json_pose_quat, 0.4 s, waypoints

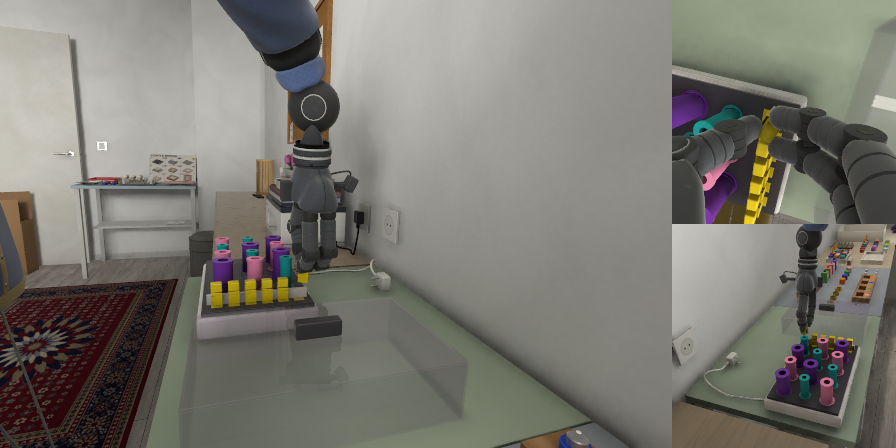R 706 -173 114, 3 17 -99, 13 -98 -16, 6, tips 0 -32 176, 15 -3 167, -15 -3 167. Base. Camera 556 -750 301, 32 93 -18, 95 -32 4
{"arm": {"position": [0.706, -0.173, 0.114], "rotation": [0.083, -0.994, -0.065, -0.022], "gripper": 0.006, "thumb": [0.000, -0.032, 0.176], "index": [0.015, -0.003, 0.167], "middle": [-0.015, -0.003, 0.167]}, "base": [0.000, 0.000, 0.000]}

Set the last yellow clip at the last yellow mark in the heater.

{"arm": {"position": [0.701, -0.165, 0.107], "rotation": [0.082, -0.976, -0.199, -0.039], "gripper": 0.000, "thumb": [0.000, -0.026, 0.174], "index": [0.015, -0.004, 0.167], "middle": [-0.015, -0.008, 0.165]}}
